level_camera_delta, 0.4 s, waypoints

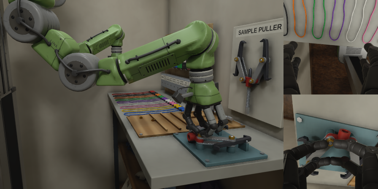R 174 216 566, 13 99 7, -46 0 89, 7, tips 18 -11 131, 18 12 131, -18 5 130, -18 -7 130. L -137 140 1200, 0 100 0, 31 0 -95, 126, tips 18 74 147, 18 -74 147, -18 -74 147, -18 74 147. Base. Camera 259, 0 18 98, 100 1 0

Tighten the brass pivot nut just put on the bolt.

R502501488500583500493t500515490i500476483m500480485r500521485 L500500500 B500500500
